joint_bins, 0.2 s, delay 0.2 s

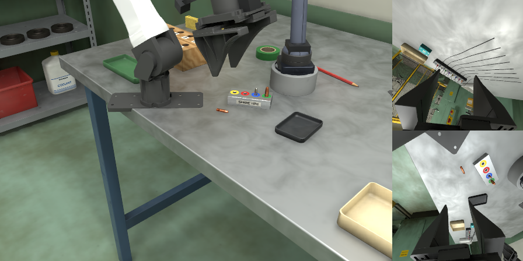R joints 56 -32 128 66 92 9, 149 -164 116, 20 23 -95, -73 69 1, 47. L joints -23 -12 122 49 58 -34, 330 340 106, 48 -37 -79, 34 91 -22, 75. Camera 762 -200 378, -84 -2 -54, -1 100 -2

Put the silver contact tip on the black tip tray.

158 142 130 118 134 134 99 128 128 128 128 128 128 255
